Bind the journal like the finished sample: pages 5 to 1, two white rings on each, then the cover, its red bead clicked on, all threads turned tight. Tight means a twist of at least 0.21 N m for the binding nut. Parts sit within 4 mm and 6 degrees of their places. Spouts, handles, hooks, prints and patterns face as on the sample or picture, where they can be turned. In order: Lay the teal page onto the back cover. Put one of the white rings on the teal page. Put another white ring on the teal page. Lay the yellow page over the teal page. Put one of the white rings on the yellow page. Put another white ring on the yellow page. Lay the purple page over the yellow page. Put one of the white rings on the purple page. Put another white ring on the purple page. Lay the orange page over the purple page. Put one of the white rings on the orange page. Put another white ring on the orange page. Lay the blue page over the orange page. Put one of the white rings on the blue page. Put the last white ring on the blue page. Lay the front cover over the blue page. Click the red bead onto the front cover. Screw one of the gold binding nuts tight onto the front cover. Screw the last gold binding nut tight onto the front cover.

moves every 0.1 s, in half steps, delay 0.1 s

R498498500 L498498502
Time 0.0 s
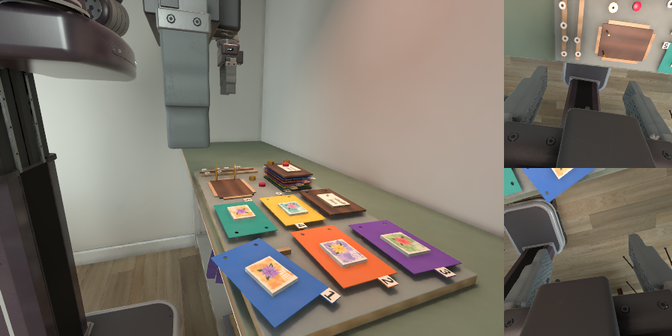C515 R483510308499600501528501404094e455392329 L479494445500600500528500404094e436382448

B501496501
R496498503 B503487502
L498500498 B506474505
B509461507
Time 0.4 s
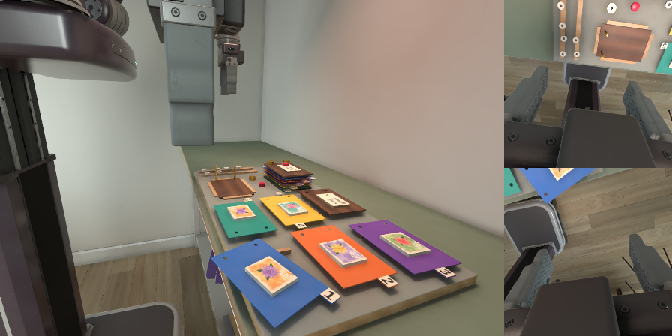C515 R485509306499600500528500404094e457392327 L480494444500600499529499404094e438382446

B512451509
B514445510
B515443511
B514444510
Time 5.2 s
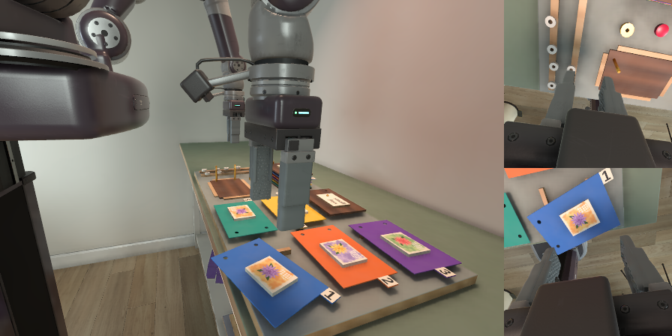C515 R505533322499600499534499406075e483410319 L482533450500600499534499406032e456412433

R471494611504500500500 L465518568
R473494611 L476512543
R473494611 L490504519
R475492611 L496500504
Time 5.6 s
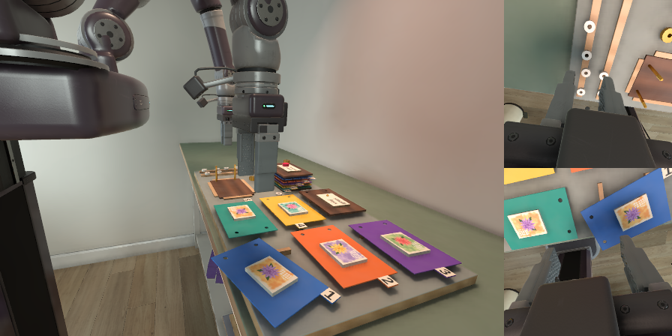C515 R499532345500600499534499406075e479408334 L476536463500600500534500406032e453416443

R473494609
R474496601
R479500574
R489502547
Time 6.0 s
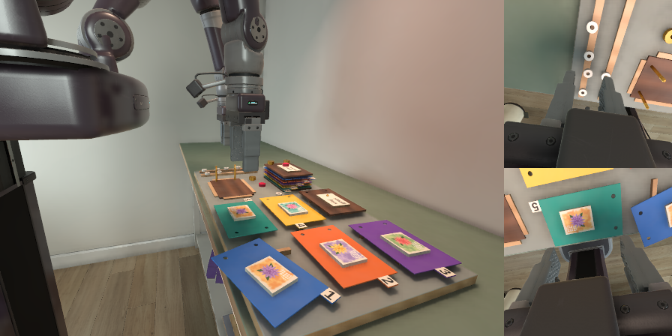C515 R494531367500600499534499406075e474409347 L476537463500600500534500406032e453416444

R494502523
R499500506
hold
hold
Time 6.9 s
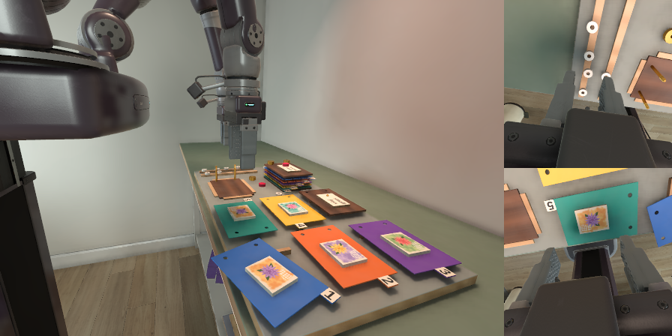C515 R493532371500600500534500406075e473410351 L476536463500600500534500406032e453416444

hold
R500502498 L500502498
R500516498e498518498 L500516498e502516502
R500532498e498536498 L498532498e502534502
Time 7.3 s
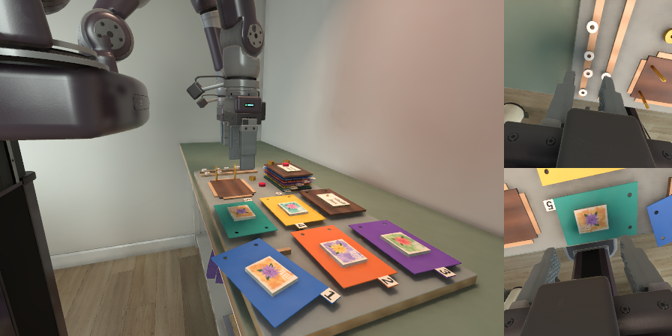C515 R493532371500600500534500406075e473411351 L476537463500600500534500406032e453416444

R498546498e500546502 L498544498e502546502
R498550498e505548506 L500550498e504550504
R500546498e502546504 L500546498e502548504
R500540498e500542500 L500540498e500542500
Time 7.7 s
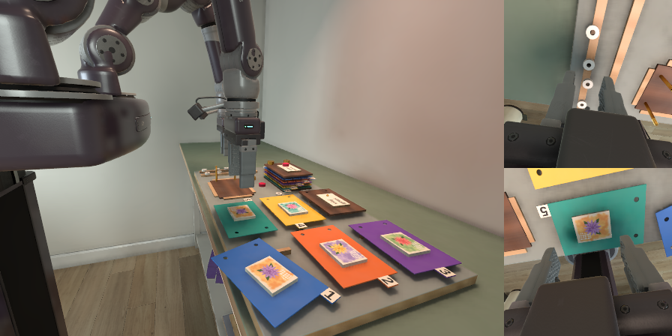C515 R493543371500600500534500406075e474420351 L476547463500600500534500406032e454425445

R498532498e496536496 L498530498e496536496
R498518498e493524495 L498516498e494524497
hold
hold
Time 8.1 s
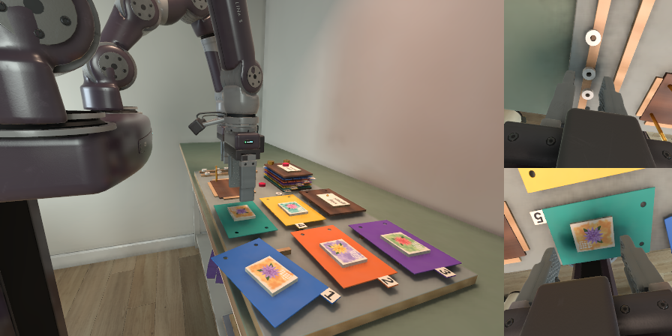C515 R493548371500600500534500406075e473427350 L476553463500600500534500406032e453433444

hold
L500500498
hold
R500508496
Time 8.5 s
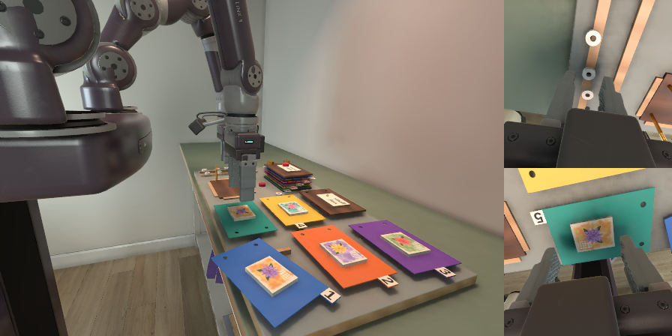C515 R493548371500600500534500406075e473427350 L476553463500600500534500406032e453433444

R499524492
R501536490500500498500
R503544490
R503540492
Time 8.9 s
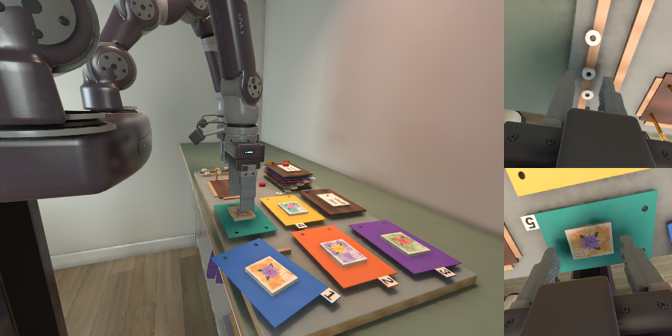C515 R493554370500600500534500406075e475430352 L476553463500600500534500406032e453433444

R502528496
R498514498
hold
hold
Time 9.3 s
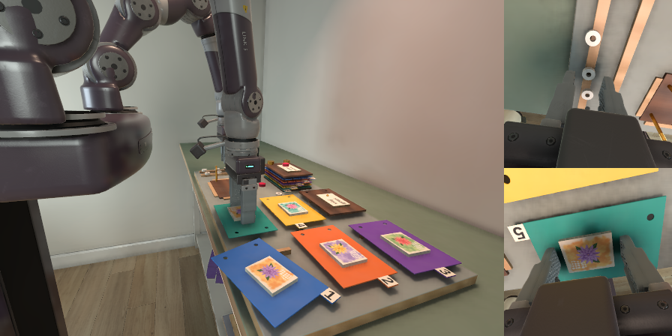C515 R494560369500600500534500406075e478435354 L476553463500600500534500406032e453433444

R500500498500500500480
hold
hold
hold
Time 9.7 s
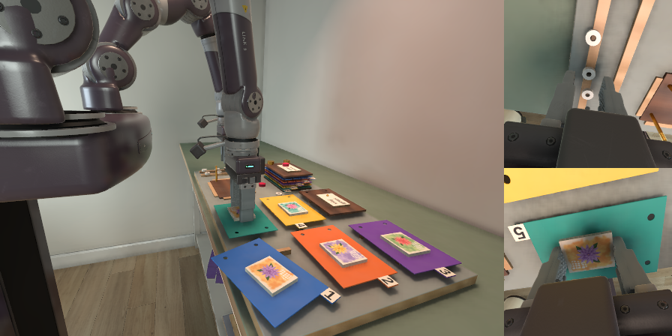C515 R494560369500600500534500406058e479436354 L476553463500600500534500406032e453433444

hold
R498488498
R498472498
R498446500
R497422506
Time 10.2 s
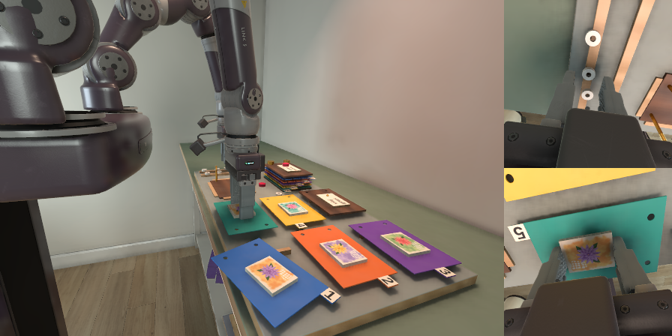C515 R494558369500600500534500406058e477433353 L476553463500600500534500406032e453433444

R493428529500492500500
R488454560500478500500
R485478586500466500500
R480494601500462500500
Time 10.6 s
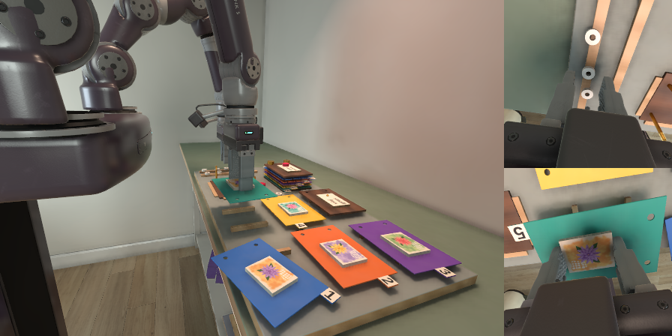C515 R492544376501600500541500409058e470425351 L476553463500600500534500406032e453433444

R479500607500462500500
R478500605502464502500
R481500586502470502500
R486502562502478500500
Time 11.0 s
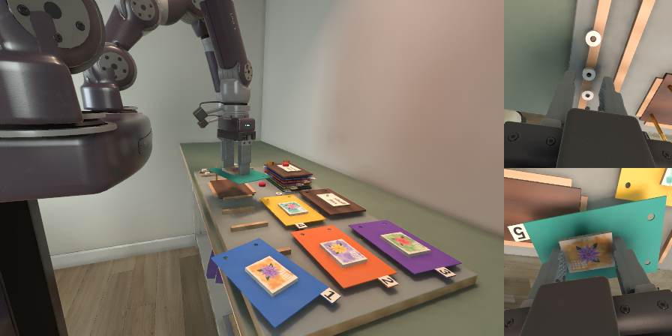C515 R488543398501600499564499423058e467430362 L476553463500600500534500406032e453433444

R492502535502460500500
R495500513502426500500
R498500500500404500500
R500502496500400500500
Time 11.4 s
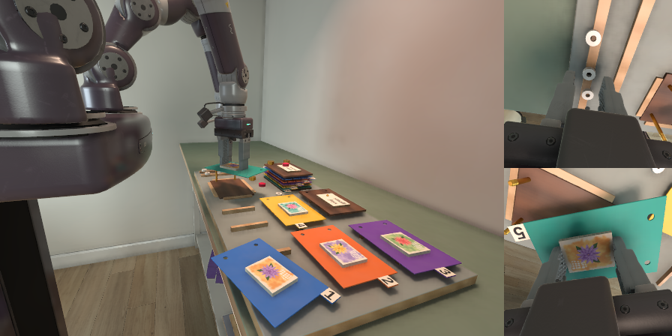C515 R487544407501600500586499450058e466432367 L476553463500600500534500406032e453433444

R500502498500398500500
R500500498500398500500
R500500498500398498500
R500500498500398498500
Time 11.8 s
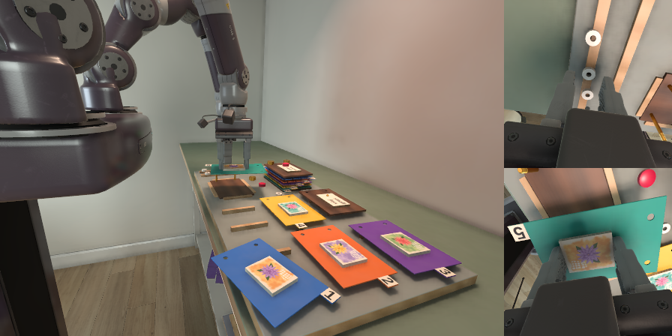C515 R487544407500600500597500523058e467433367 L476553463500600500534500406032e453433444

R498502498500398498500
R498502498500398500500
R498500496498398500500
R500500498500398498500
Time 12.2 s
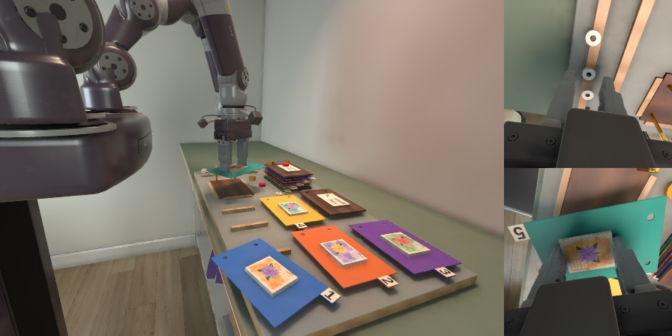C515 R486545407500600500555500584058e467433368 L476553463500600500534500406032e453433444

R500500498500398498500
R500500498500398500500
R500500498500424500500
R500500498500464500500
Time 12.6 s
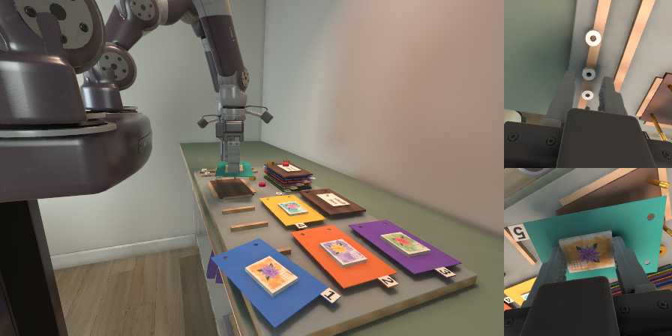C515 R487545407501600500491500600058e467433368 L476553463500600500534500406032e453433444

hold
hold
R496498498 L498500498
R493498509 L500514496
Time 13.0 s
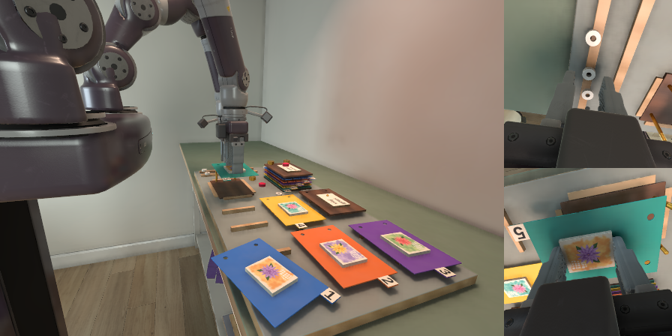C515 R487546407500600500466500594058e467434368 L476553463500600500534500406032e453433444

R490500521 L502528496498502500500
R489502529 L500530496
R489502529 L500524498
R492506517
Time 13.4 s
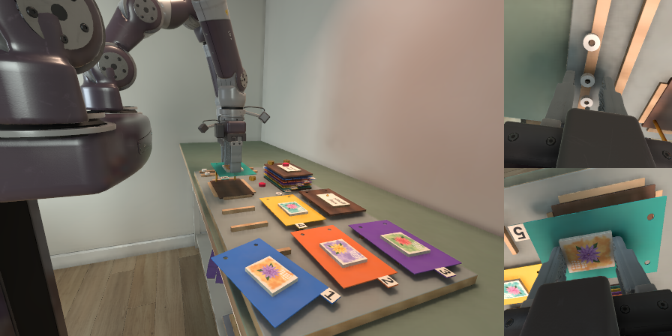C515 R485546411500600500466500594058e466435371 L476558463500600499534499406032e456437446

R496510504 L498500496502500498482
R498516498 L498498496
R498518498
R498520498
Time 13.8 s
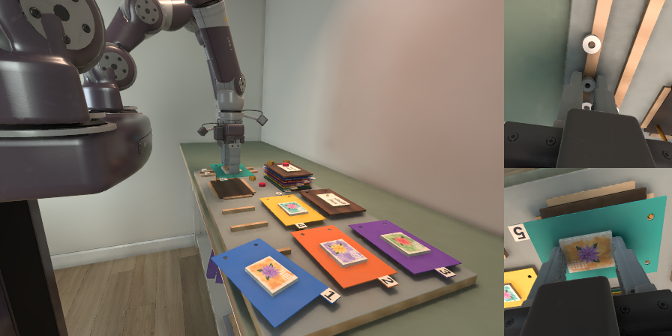C515 R484548414500600500467500594058e466438373 L476560463500600500534500406017e456438446

R500518500
R500510498
hold
hold
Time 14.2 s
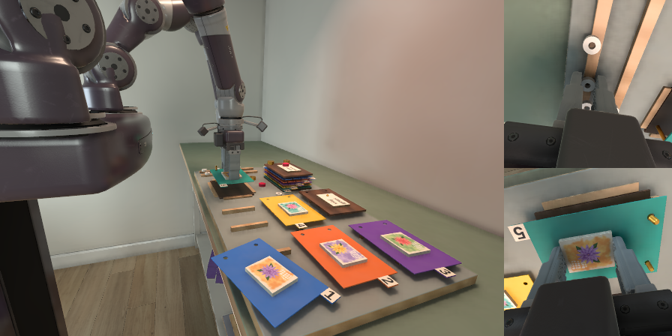C515 R484552414500600500467500594058e466440374 L476560463500600500534500406017e456438446

R498516496
R500534498
R500540498
R500534498500498500513 L500496498
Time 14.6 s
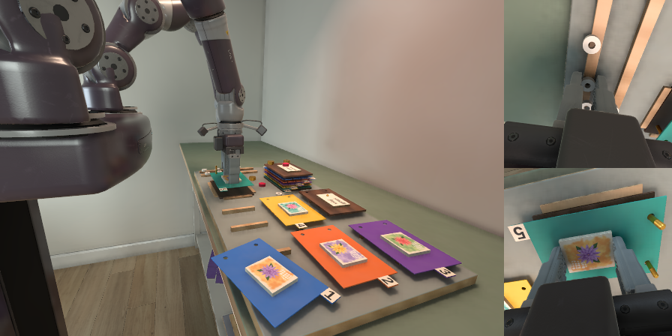C515 R484556414500600500467500594058e467443376 L476560463500600500534500406017e456438446

R498520498 L500480498
R498502498 L500460498
R498484496 L500434496
R500466496 L497416488
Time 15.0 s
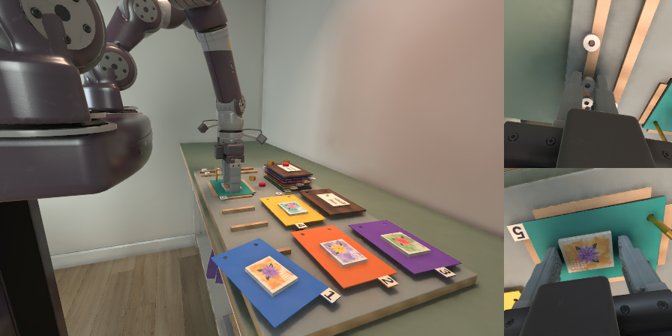C515 R484561414500600500466500594071e468446377 L476556463501600500534500406017e455435445

R503444494 L495422466
R509430487502502500504 L492444441
R523440473500512500500 L489470415
R540458460500520500500 L487488397
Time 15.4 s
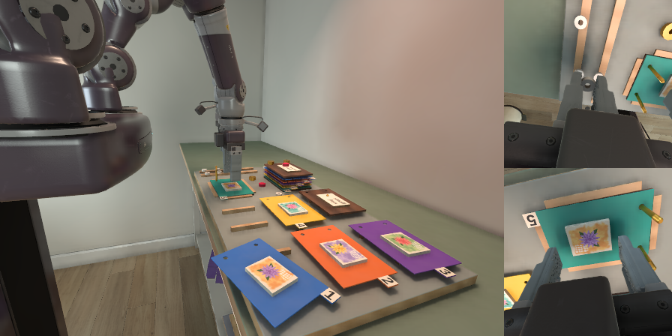C515 R485550413500600500466500594075e467438373 L475541457501600500533500406017e448423436

R555478444500528500500 L487496391498498502500
R566492435500532500500 L485498397
R569502431498534500500 L488502423
R571506428498536500500 L491506453
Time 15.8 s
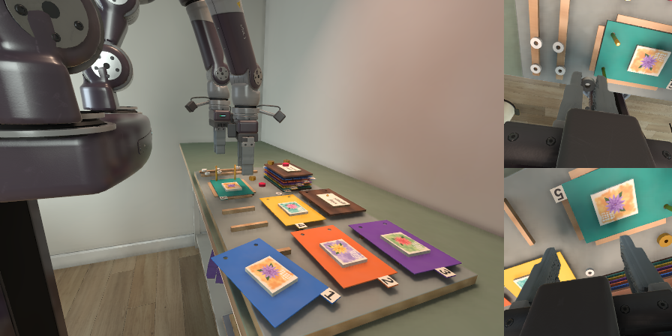C515 R496545402500600501485499599075e472433365 L473539435500600501534500406017e447419423

R573506428500536498500 L496504476
R573506428500534498500
R571504428498534498500
R566504433498532498500
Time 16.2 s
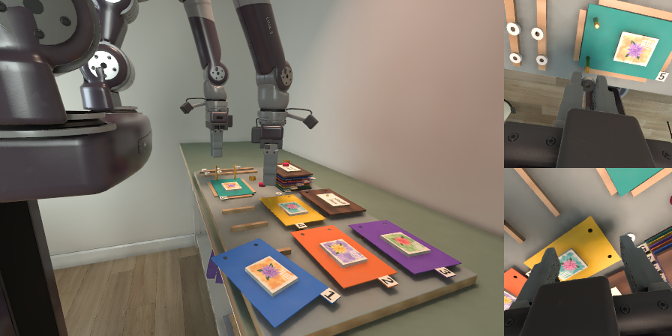C515 R512546387500600501511499599075e481433357 L472540429500600500534500406017e447419420

R549504449500524498500
R533502467500522498500
R516502484500546498500
R504502496500576500500
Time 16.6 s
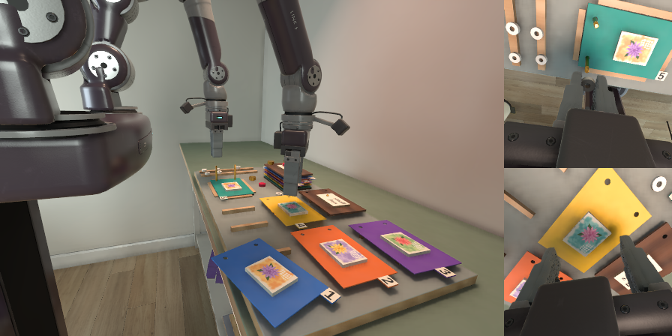C515 R523547376500600501531499595075e488434351 L472540429500600500534500406017e447419420

R498500498500592500500
R498500500500596500500
R498500500500596500500
R500502498500596500500
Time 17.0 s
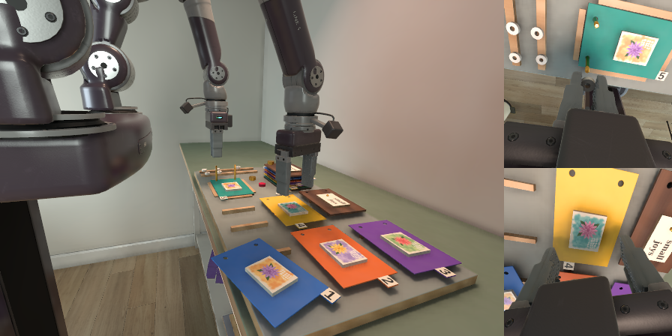C515 R523548376500600500581500559075e488435351 L472540429500600500534500406017e447419420

R500502498502594500500
R498500500502594500500
R498500500500594502500
R498500498500596502500
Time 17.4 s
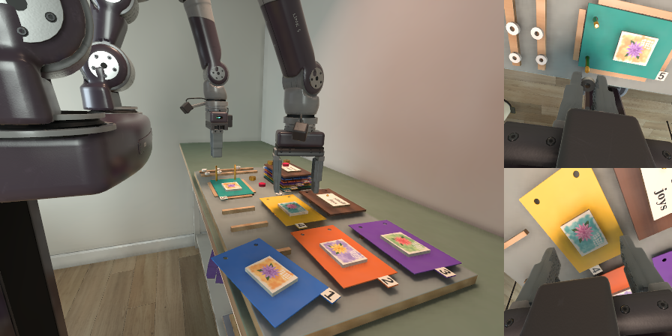C515 R523548376501600500600499492075e488435351 L472540429500600500534500406017e447419420

R500500498502596500500
R500500498502596500500
R498502498502594500500
R498502500500588500500
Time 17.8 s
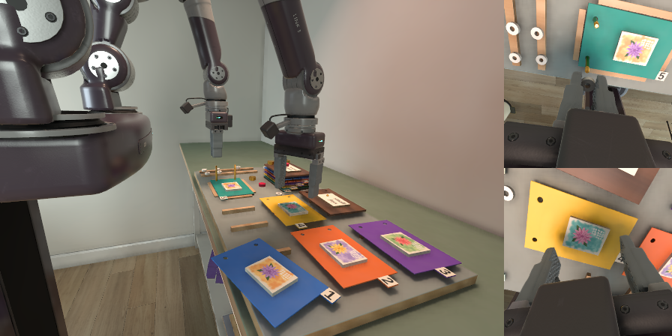C515 R523549376500600500570500428075e489436351 L472540429500600500534500406017e447419420

R498500500500556500500
hold
hold
hold
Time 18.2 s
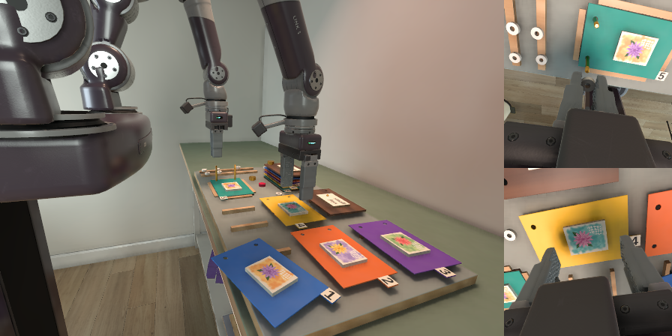C515 R523549376501600500534500406075e489436352 L472540429500600500534500406017e447419420

R498498498500500500500 L498512498
L498524498
L498528500
L498526500
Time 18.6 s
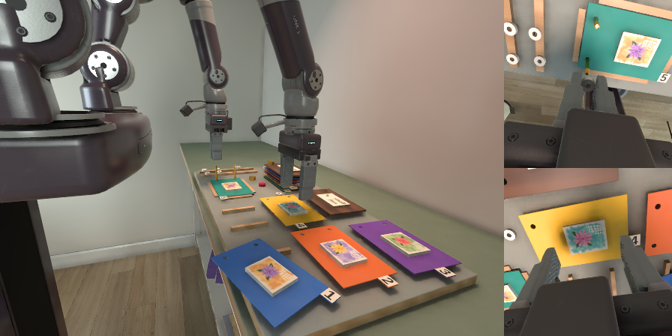C515 R523549376501600500534500406075e489436352 L472543429500600499534500406017e449421421

L496522498
L498518498
L498524498
L498534498
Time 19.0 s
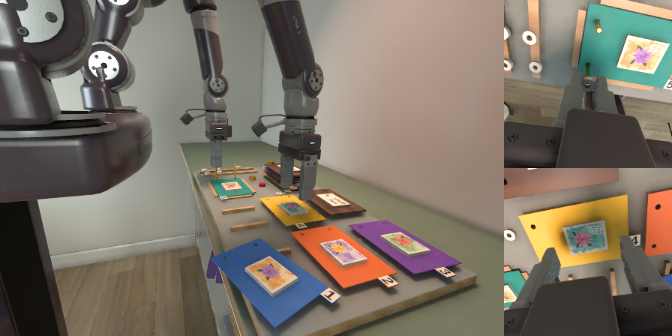C515 R523549376500600500534500406075e489436352 L472548429500600499534500406017e453424422

L498540500
L500546500
L500536500
L498522498
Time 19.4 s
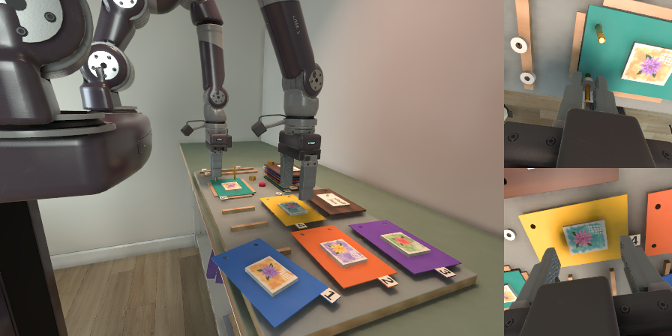C515 R523549376501600500534500406075e489436352 L472556429500600500534500406017e459431425

hold
L498500498
hold
hold
